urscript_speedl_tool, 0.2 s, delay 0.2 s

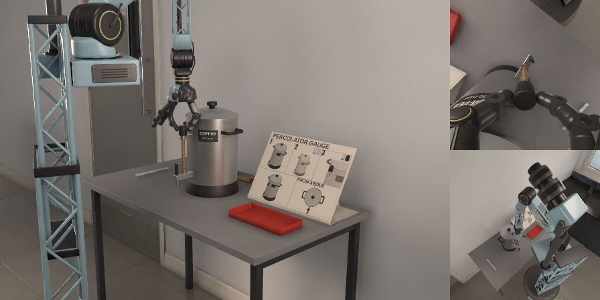R -173 454 2216, 0 100 1, -95 0 31, 32, tips 0 -29 175, 30 115 164, 0 26 177, -30 112 167. Base. Camera 1519, 0 24 97, 100 0 0

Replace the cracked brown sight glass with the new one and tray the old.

speedl(in_tool([-0.061, -0.018, 0.000, 0.01, -0.01, 0.67]), a=5)
rq_move(196)
set_thumb([0.000, 0.000, 0.000])
set_index([0.000, 0.017, -0.014])
set_middle([0.000, 0.005, 0.000])
set_ring([0.000, 0.019, -0.016])
set_base([0.000, 0.000, 0.00])
